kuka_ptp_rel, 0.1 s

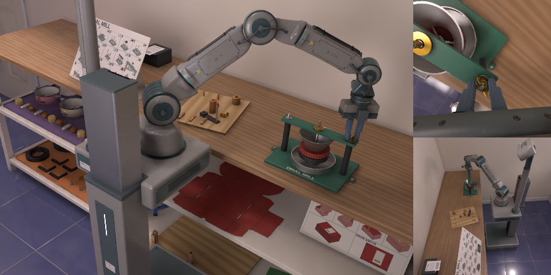R joints 42 45 -21 71 15 66 -103, 423 -506 172, -1 0 -100, 63 -77 -1, 21. Torso joints 591. Base. Camera -876 -844 929, 69 49 -53, 60 -80 4

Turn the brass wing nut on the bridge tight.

PTP_REL {A1 -0.95, A2 0.08, A3 -1.91, A4 0.45, A5 1.88, A6 -0.21, A7 9.17}
